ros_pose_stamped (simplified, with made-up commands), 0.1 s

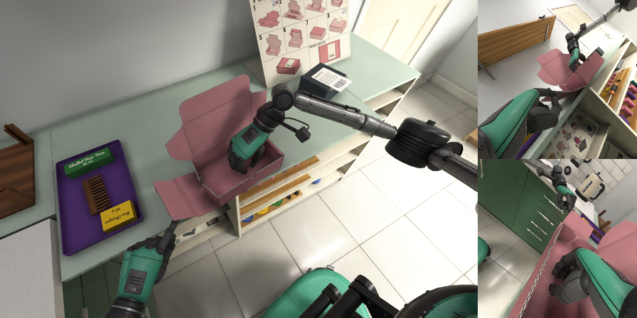R 553 -29 917, 0 0 -100, 7 100 0, 16, tips 14 31 124, 21 62 125, 4 63 125, -12 63 122, -27 65 110. L 507 257 913, 52 -45 -73, -45 59 -68, 0, tips 33 -78 95, 30 -108 122, 5 -40 64, -10 -37 59, -22 -38 54. Base. Camera 291 185 1464, 46 -32 -83, -60 -80 -3
right_pose: {position: {x: 0.5534, y: -0.0292, z: 0.9175}, orientation: {x: -0.036, y: -0.999, z: 0.000, w: 0.002}}
right_gripper: {position: 0.0161}
right_thumb: {thumb_x: 0.0143, thumb_y: 0.0312, thumb_z: 0.1242}
right_index: {index_x: 0.0209, index_y: 0.0620, index_z: 0.1253}
right_middle: {middle_x: 0.0039, middle_y: 0.0627, middle_z: 0.1252}
right_ring: {ring_x: -0.0122, ring_y: 0.0631, ring_z: 0.1218}
right_little: {little_x: -0.0271, little_y: 0.0653, little_z: 0.1095}
left_pose: {position: {x: 0.5074, y: 0.2567, z: 0.9127}, orientation: {x: -0.321, y: 0.873, z: -0.323, w: 0.176}}
left_gripper: {position: 0.0000}
left_thumb: {thumb_x: 0.0328, thumb_y: -0.0780, thumb_z: 0.0947}
left_index: {index_x: 0.0295, index_y: -0.1082, index_z: 0.1221}
left_middle: {middle_x: 0.0054, middle_y: -0.0402, middle_z: 0.0641}
left_ring: {ring_x: -0.0097, ring_y: -0.0374, ring_z: 0.0590}
left_little: {little_x: -0.0221, little_y: -0.0377, little_z: 0.0543}
base: {forward: 0.0000, left: 0.0000, turn_left: 0.000}

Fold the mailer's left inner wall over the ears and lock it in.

right_pose: {position: {x: 0.5524, y: -0.0301, z: 0.9060}, orientation: {x: -0.035, y: -0.999, z: -0.001, w: 0.007}}
right_gripper: {position: 0.0162}
right_thumb: {thumb_x: 0.0159, thumb_y: 0.0316, thumb_z: 0.1245}
right_index: {index_x: 0.0218, index_y: 0.0631, index_z: 0.1262}
right_middle: {middle_x: 0.0039, middle_y: 0.0632, middle_z: 0.1250}
right_ring: {ring_x: -0.0122, ring_y: 0.0626, ring_z: 0.1213}
right_little: {little_x: -0.0272, little_y: 0.0654, little_z: 0.1095}
left_pose: {position: {x: 0.5276, y: 0.2413, z: 0.9403}, orientation: {x: -0.268, y: 0.890, z: -0.298, w: 0.215}}
left_thumb: {thumb_x: 0.0328, thumb_y: -0.0782, thumb_z: 0.0945}
left_index: {index_x: 0.0277, index_y: -0.1112, index_z: 0.1211}
left_middle: {middle_x: 0.0053, middle_y: -0.0402, middle_z: 0.0640}
left_ring: {ring_x: -0.0099, ring_y: -0.0373, ring_z: 0.0591}
left_little: {little_x: -0.0220, little_y: -0.0378, little_z: 0.0543}
base: {forward: 0.0000, left: -0.0001, turn_left: 0.000}
